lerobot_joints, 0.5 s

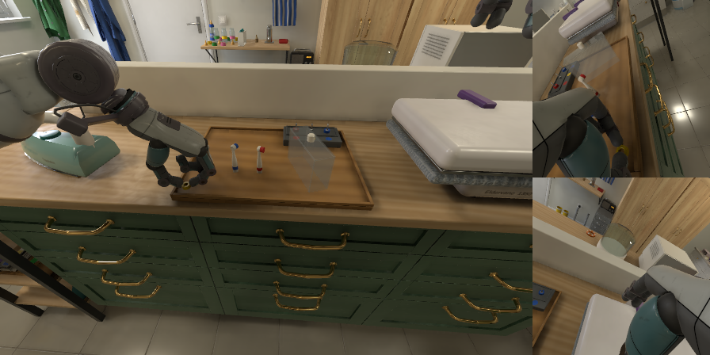R joints 149 48 -75 104 -98 97 -126, 730 -185 321, 0 0 -100, 100 0 0, 119, tips 21 -14 152, 30 130 154, 6 130 155. L joints 135 85 -89 132 102 -66 -10, 536 301 27, -5 8 -100, -56 82 10, 2, tips 24 -41 133, 27 -72 136, 9 -54 86. Torso joints 285. Camera 257 27 344, 73 24 -65, 31 -95 0
{"right_j1.pos": 148.7, "right_j2.pos": 47.8, "right_j3.pos": -74.9, "right_j4.pos": 103.8, "right_j5.pos": -98.2, "right_j6.pos": 96.6, "right_j7.pos": -125.7, "right_grip.pos": 100, "right_thumb_x.pos": 21.3, "right_thumb_y.pos": -13.5, "right_thumb_z.pos": 151.9, "right_index_x.pos": 30.0, "right_index_y.pos": 129.6, "right_index_z.pos": 153.6, "right_middle_x.pos": 5.7, "right_middle_y.pos": 130.2, "right_middle_z.pos": 154.5, "left_j1.pos": 134.7, "left_j2.pos": 85.0, "left_j3.pos": -89.1, "left_j4.pos": 131.6, "left_j5.pos": 101.5, "left_j6.pos": -65.6, "left_j7.pos": -9.5, "left_grip.pos": 2, "left_thumb_x.pos": 24.0, "left_thumb_y.pos": -40.8, "left_thumb_z.pos": 133.3, "left_index_x.pos": 26.9, "left_index_y.pos": -72.0, "left_index_z.pos": 135.6, "left_middle_x.pos": 8.6, "left_middle_y.pos": -54.1, "left_middle_z.pos": 86.0, "t1.pos": 285.1}

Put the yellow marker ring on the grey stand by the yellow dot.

{"right_j1.pos": 148.7, "right_j2.pos": 47.9, "right_j3.pos": -74.8, "right_j4.pos": 103.9, "right_j5.pos": -98.2, "right_j6.pos": 96.6, "right_j7.pos": -125.7, "right_grip.pos": 100, "right_thumb_x.pos": 21.2, "right_thumb_y.pos": -13.5, "right_thumb_z.pos": 151.9, "right_index_x.pos": 30.0, "right_index_y.pos": 129.5, "right_index_z.pos": 153.6, "right_middle_x.pos": 5.7, "right_middle_y.pos": 130.2, "right_middle_z.pos": 154.5, "left_j1.pos": 136.0, "left_j2.pos": 84.4, "left_j3.pos": -87.1, "left_j4.pos": 131.4, "left_j5.pos": 102.2, "left_j6.pos": -67.8, "left_j7.pos": -6.1, "left_grip.pos": 0, "left_thumb_x.pos": 23.9, "left_thumb_y.pos": -43.8, "left_thumb_z.pos": 132.3, "left_index_x.pos": 26.8, "left_index_y.pos": -69.9, "left_index_z.pos": 135.1, "left_middle_x.pos": 8.6, "left_middle_y.pos": -54.1, "left_middle_z.pos": 85.9, "t1.pos": 285.1}
